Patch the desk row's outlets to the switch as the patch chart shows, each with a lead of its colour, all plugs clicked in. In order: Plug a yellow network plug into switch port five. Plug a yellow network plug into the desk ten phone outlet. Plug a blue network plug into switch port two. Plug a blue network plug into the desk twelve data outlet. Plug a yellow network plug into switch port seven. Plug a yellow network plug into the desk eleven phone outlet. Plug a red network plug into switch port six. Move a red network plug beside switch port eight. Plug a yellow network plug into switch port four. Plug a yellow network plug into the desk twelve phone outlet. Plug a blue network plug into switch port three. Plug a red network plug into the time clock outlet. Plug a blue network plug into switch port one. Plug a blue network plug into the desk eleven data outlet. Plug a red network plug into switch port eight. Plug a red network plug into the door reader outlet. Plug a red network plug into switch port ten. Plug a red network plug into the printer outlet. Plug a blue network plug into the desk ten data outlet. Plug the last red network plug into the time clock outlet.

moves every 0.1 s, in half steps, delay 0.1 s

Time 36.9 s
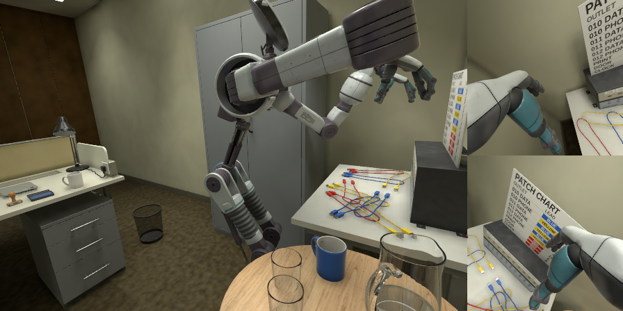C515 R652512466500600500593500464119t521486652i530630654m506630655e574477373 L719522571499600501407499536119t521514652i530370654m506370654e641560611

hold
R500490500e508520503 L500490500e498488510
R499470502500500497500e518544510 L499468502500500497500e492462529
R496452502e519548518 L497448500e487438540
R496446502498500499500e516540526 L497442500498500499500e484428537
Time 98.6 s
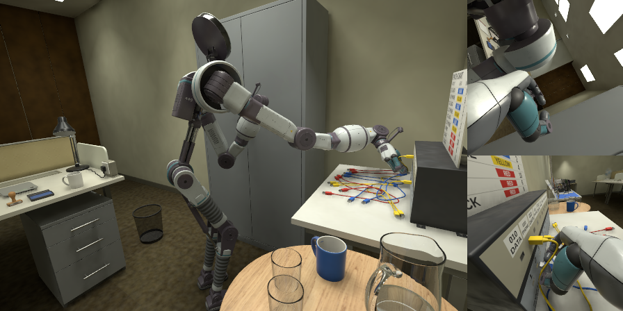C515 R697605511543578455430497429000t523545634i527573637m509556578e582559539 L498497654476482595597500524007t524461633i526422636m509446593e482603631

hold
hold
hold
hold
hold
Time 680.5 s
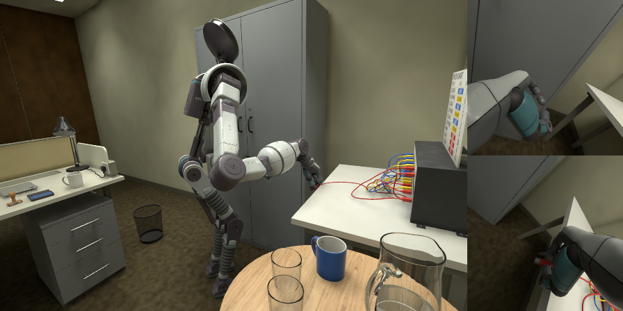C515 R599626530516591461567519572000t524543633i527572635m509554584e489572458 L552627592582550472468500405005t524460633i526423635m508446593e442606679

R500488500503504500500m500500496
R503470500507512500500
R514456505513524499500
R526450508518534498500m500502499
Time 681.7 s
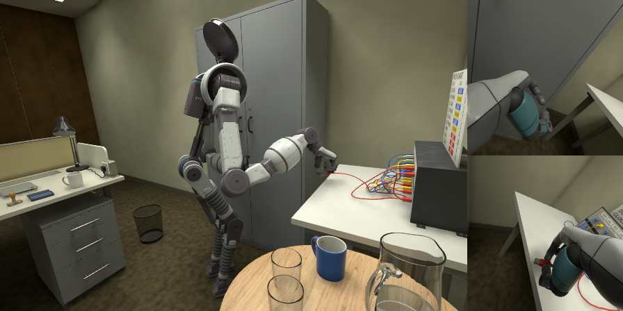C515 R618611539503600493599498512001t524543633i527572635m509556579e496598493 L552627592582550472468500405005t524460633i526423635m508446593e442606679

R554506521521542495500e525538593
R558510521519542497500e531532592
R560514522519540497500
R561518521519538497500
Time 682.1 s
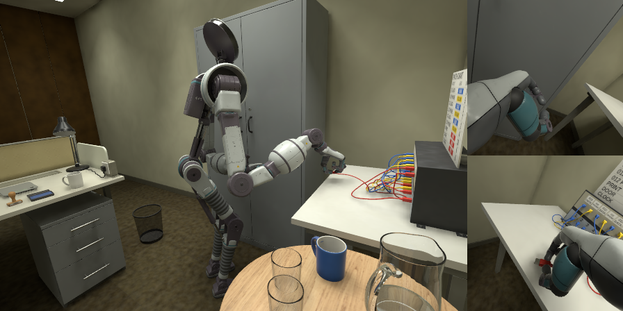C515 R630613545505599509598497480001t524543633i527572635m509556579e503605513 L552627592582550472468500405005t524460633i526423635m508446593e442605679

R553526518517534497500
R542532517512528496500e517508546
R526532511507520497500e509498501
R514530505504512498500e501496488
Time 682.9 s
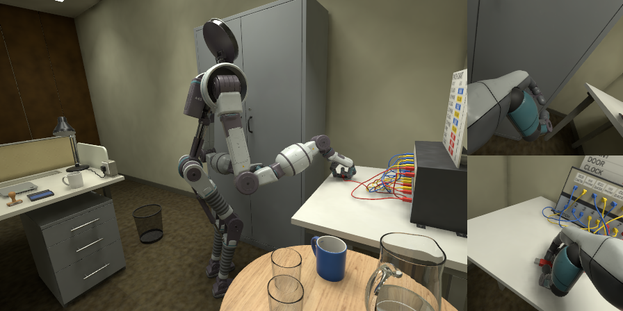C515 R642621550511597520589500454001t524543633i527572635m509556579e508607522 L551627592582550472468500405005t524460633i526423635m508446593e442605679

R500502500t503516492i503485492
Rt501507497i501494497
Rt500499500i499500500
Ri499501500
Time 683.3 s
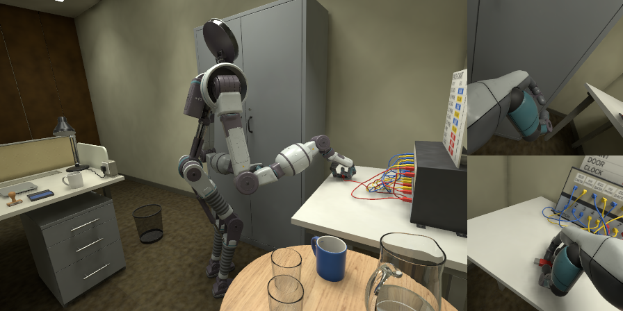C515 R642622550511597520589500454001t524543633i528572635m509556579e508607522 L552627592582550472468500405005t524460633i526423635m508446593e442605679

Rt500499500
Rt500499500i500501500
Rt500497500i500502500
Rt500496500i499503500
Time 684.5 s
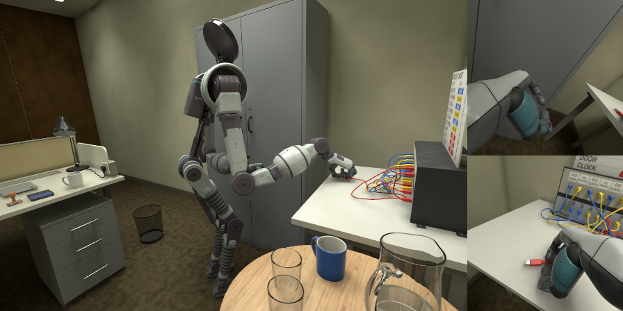C515 R642621550520591535588499452008t524538633i526577635m509555584e501607518 L552627592582550472468499405005t524460633i526423635m508446593e442605679

R498500496537506479500t500501500m500500507
R500502497533506481500m500500505e450498487
R497504498529504483500m500500503e460490463
R498502496524504487500m500500502e470492469
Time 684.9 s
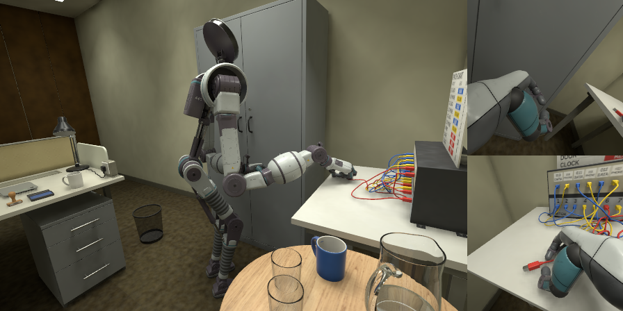C515 R643620550533577554586499448007t524538633i526578635m509554591e491606514 L552627592582550472468499405005t524460633i526423635m508446593e442605679

R500504497519504491500
hold
R500500500502500497500
R500500500
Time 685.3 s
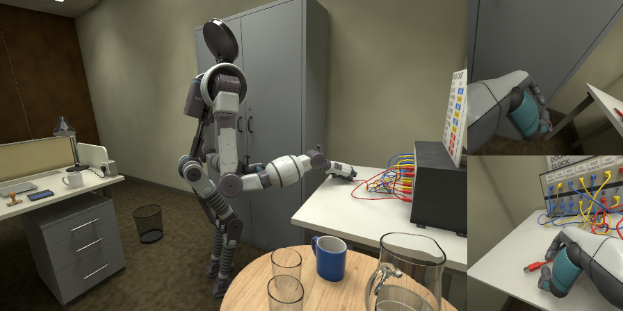C515 R643620550538571560585500447007t524538633i526578635m509554592e488606513 L552627592582550472468499405005t524460633i526423635m508446593e442605679

hold
hold
hold
hold
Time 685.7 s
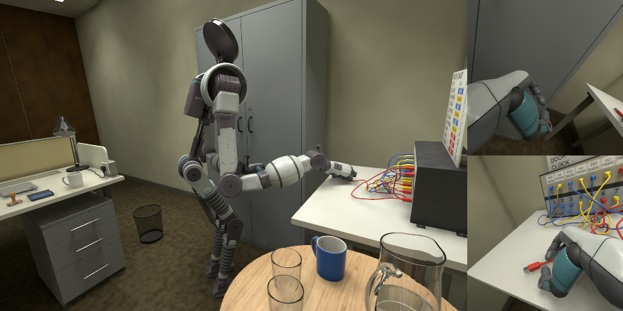C515 R643621550538571560585500447007t524538633i526578635m509554592e488606513 L552627592582550472468500405005t524460633i526423635m508446593e442605679

hold
R500496503500492500500m499500501
R503494507499480502500
R508492510498470503500
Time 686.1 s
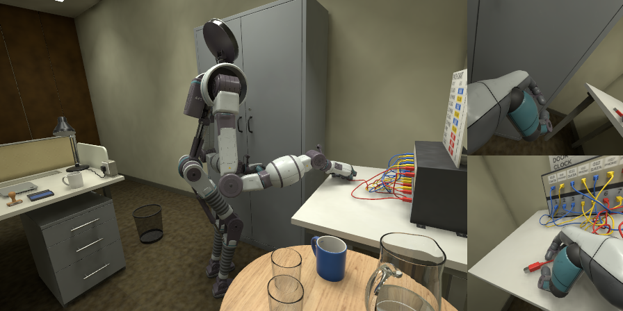C515 R643620551533571562588500453007t524538633i526578635m508554593e490604507 L551627592582550472468499405005t524460633i526423635m508446593e442605679

R511490512496464502500
R511492515497464500500m501500500
R510498514499468502500
R506502512499474502500
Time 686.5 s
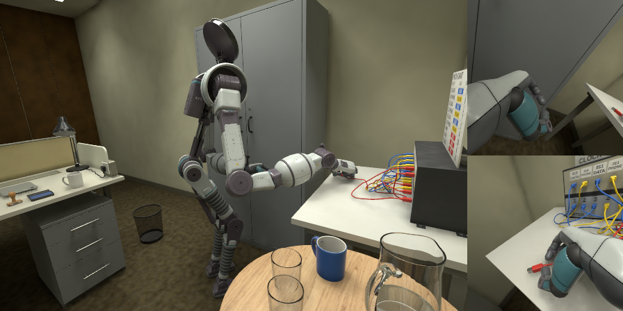C515 R644619554516573566597500476007t524538633i526578635m509554593e502596489 L552627592582550472468500405005t524460633i526423635m508446593e442605679

R504502508499482502500
R504500505
R500500503502496501500
hold
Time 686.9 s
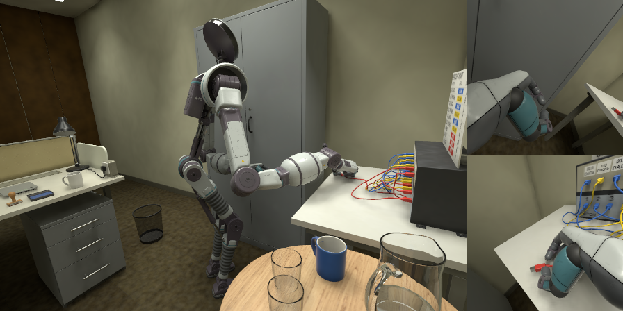C515 R645619556510573567599501485007t524538633i526578635m509554593e506592484 L552627592582550472468500405005t524460633i526423635m508446593e442605679

hold
R499500504501492498500
R500500510501482498500
R502502511500478500500
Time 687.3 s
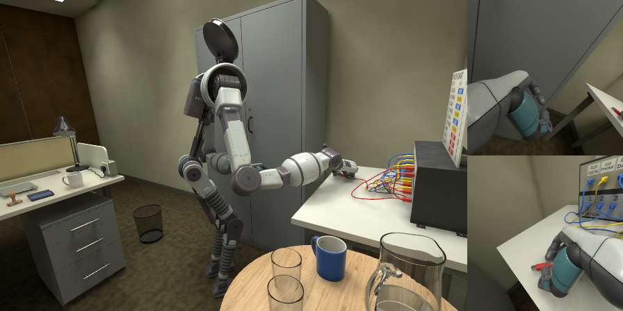C515 R644619557506573568600500492007t524538633i526578635m509554593e508590481 L551627592582550472468500405005t524460633i526423635m508446593e442605679

R501504508500480500500
R501506506500488500500
R500510503
R499508502
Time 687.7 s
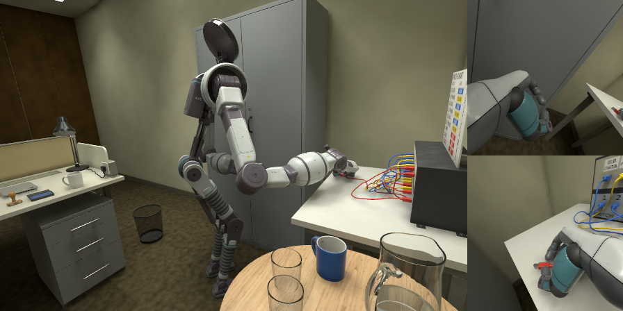C515 R644620559499573568600500501007t524538633i526578635m509554593e513587478 L552627592582550472468500405005t524460633i526423635m508446593e442605679

hold
hold
Rt500503500i500497500
Rt500505500i500495500
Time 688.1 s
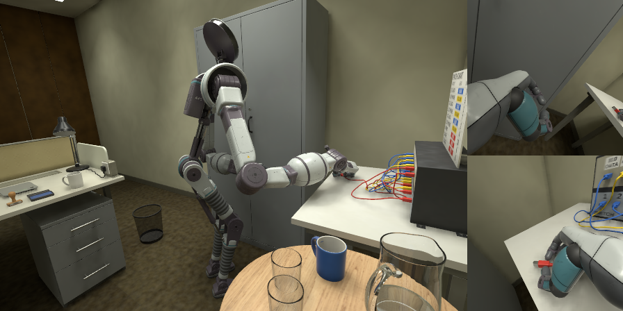C515 R644621559499573568600500501006t524539633i526577635m509554593e513587478 L552627592582550472468500405005t524460633i526423635m508446593e442605679

hold
Rt500503500i501495500
Rt500498500i500499500
Rt501506497i501493497m500500498
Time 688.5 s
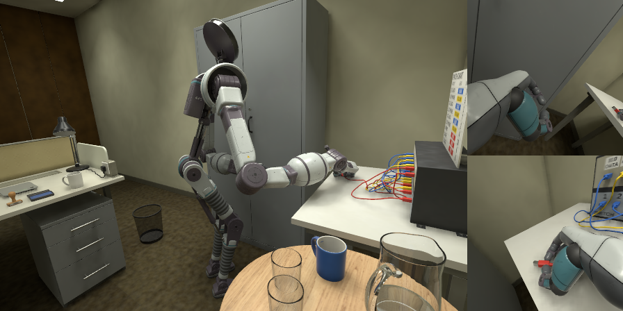C515 R644621559499573568600500501001t524542634i527573636m509554593e513587478 L552627592582550472468500405005t524460633i526423635m508446593e442605679

Rt502514493i503486492m500499496
Rt503520490i504482489
Ri504482489m500500496
Rm500500496
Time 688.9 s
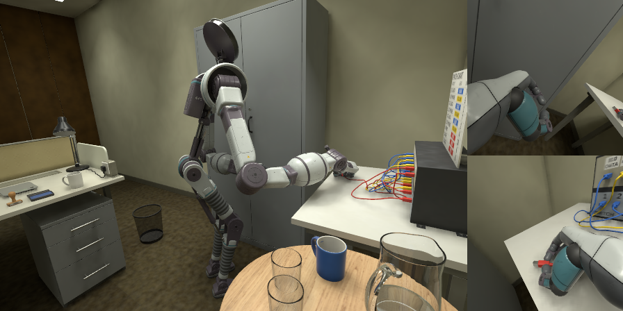C515 R644621559499573568600500501000t524543633i527572635m509553589e513587478 L552627592582550472468500405005t524460633i526423635m508446593e442605679

Rm500500496
Rm500500496
Rm500500496
R500488497498502499500
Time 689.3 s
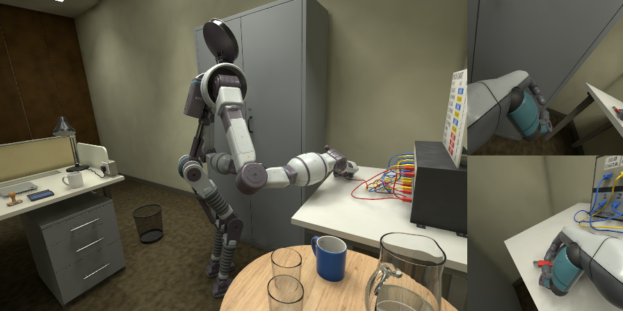C515 R644621559499573568600500501000t524544633i527572635m509554583e513587478 L552627592582550472468500405005t524460633i526423635m508446593e442605679

R500466490497506498500m500500496
R499440477497514498500
R495420465497524500500
R492414455497534500500m500502499
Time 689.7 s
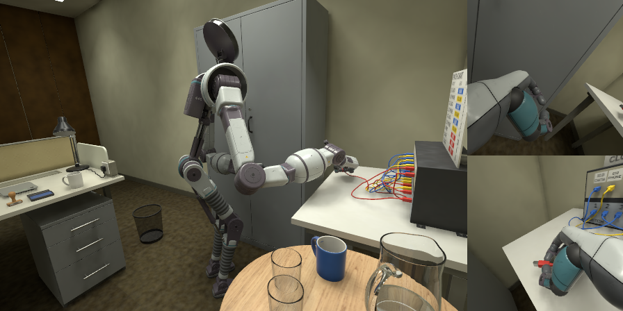C515 R644609554507574566600499490000t524544633i527572635m509554580e509587477 L552627592582550472468499405005t524460633i526423635m508446593e442605679

R491420450500540500500
R491430447500544500500
R488438443500546500500
R489444439500546500500
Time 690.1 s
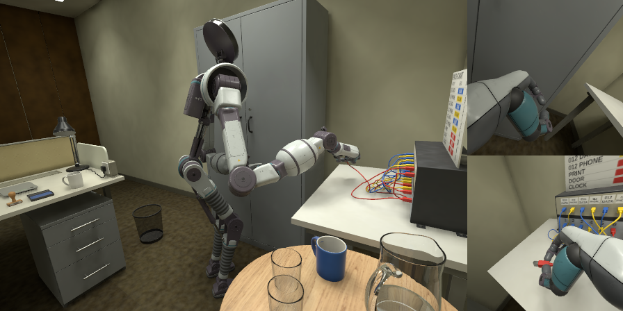C515 R643593541528574561591499459000t524544633i527572635m509556579e501593484 L552627592582550472468499405005t524460633i526423635m508446593e442605679

R491448435500546503500
R493450434503546507500
R493456434505546511500
R493462434509546516500
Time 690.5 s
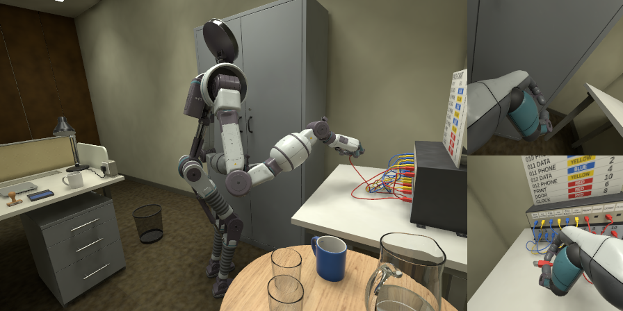C515 R641582526545574550572504430000t524544633i527572635m509556579e500598493 L552627592582550472468500405005t524460633i526423635m508446593e442605679

R493466437512544518500
R495470438516544519500
R495476438519544518500
R492480438520542517500
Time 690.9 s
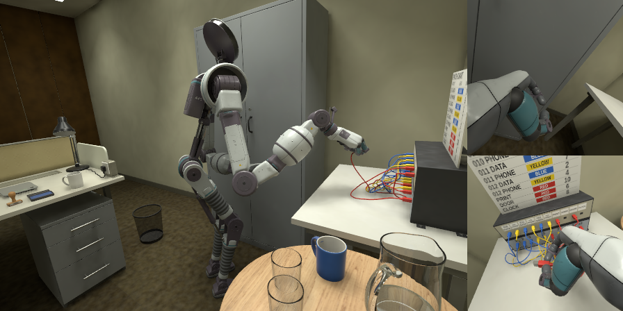C515 R640575512551574544543522413000t524544633i527572635m509556579e510600501 L552627592582550472468500405005t524460633i526423635m508446593e442605679

R489484439523540516500
R489488439526540516500
R490492442530538513500
R490496444535536512500e545498526
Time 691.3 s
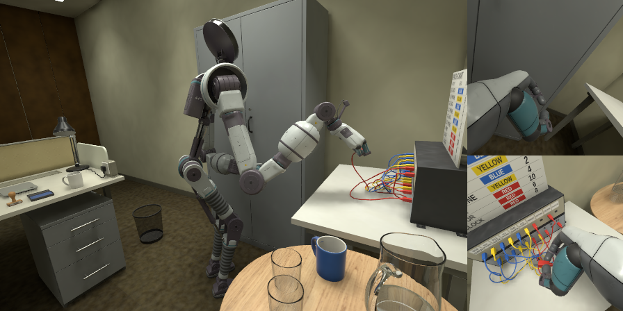C515 R637572498557570543514543411000t524544633i527572635m509556579e519601508 L552627592582550472468500405005t524460633i526423635m508446593e442605679

R488502448536532511500
R488506450538530509500
R487508452540530506500
R490508454541530504500e534498531
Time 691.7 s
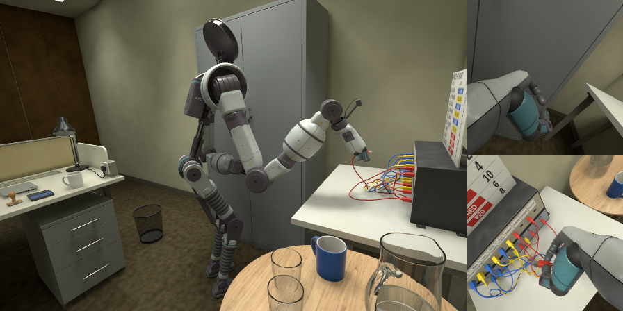C515 R635573487565559548491568427000t524544633i527572635m509556579e527601516 L552627592582550472468500405005t524460633i526423635m508446593e442605679

R492510453540530501500e517496507
R493514451540530499500e498498489
R494518449539530496500e485500480
R498518447538530495500e478502480
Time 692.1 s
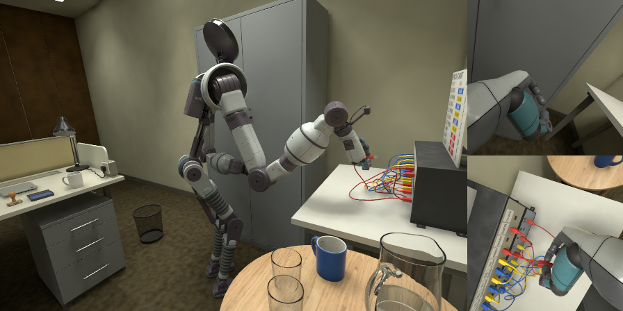C515 R633575477577543548479587455000t524544633i527572635m509556579e528601515 L552627592582550472468499405005t524460633i526423635m508446593e442605679

R502520445537532492500e474502482
R506522443535534488500e468504483
R510524441534534487500e474506492
R511522442530530485500e494506513
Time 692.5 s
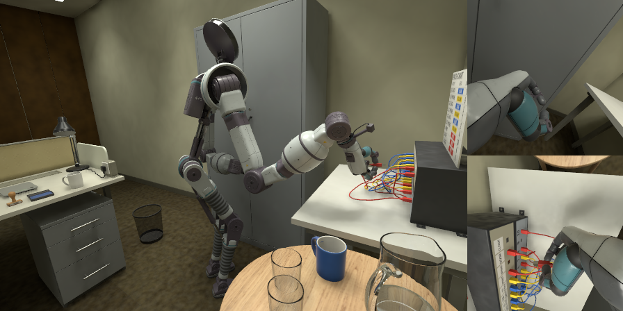C515 R635579464590525536479597486000t524544633i527572635m509556579e523601512 L552627592582550472468499405005t524460633i526423635m508446593e442605679

R512522448525526486500e511506530
R514518459519522487500e517504531
R511514471514518490500
R505508482509512494500
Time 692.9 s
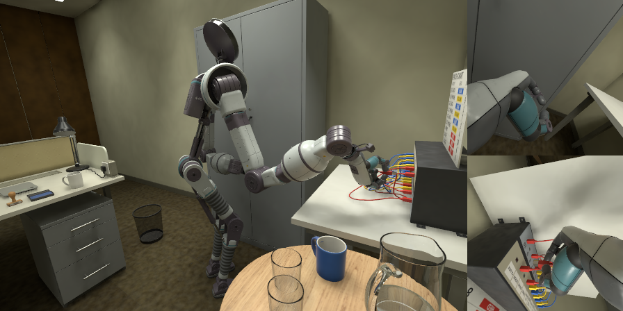C515 R638583454597511524488599505000t524544633i527572635m509556579e525602517 L552627592582550472468499405005t524460633i526423635m508446593e442605679

R501504491
hold
hold
hold
hold
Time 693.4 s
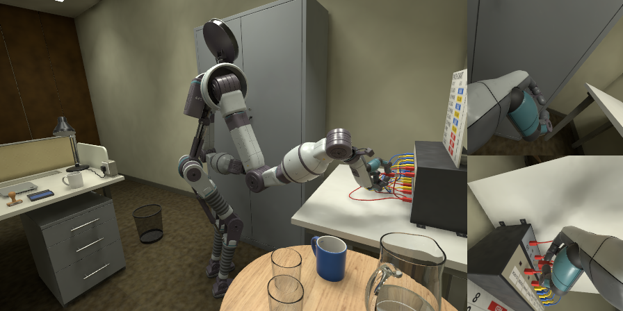C515 R638583453597510522489599507000t524544633i527572635m509556579e526602518 L552627592582550472468500405005t524460633i526423635m508446593e442605679

hold
R508502499500496500500
R516504494502492501500
R526506491500490503500
R531506487500488503500
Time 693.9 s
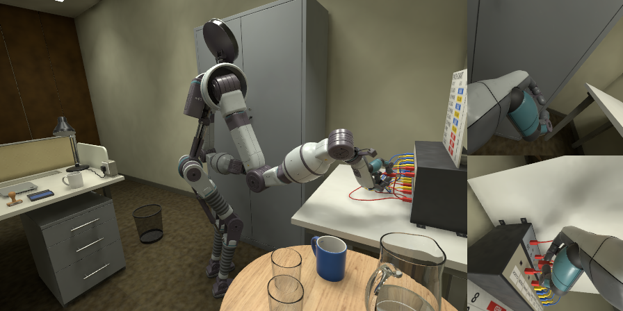C515 R641584452596510525488599507000t524544633i527572635m509556579e528601515 L552627592582550472468499405005t524460633i526423635m508446593e442605679

R529506486500488503500
R524504487502492501500
R517502490
R509500494
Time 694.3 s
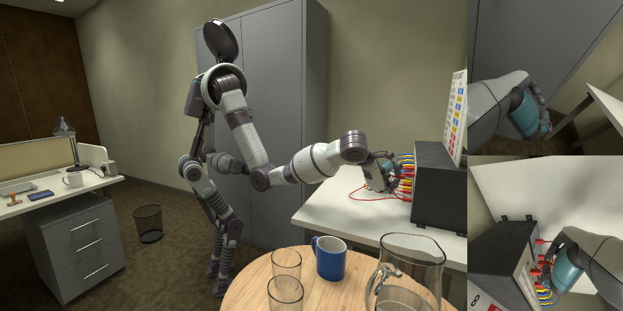C515 R647585450594511532486599507000t524544633i527572635m509556579e532597509 L552627592582550472468500405005t524460633i526423635m508446593e442605679

R504500498499500502500
hold
hold
hold
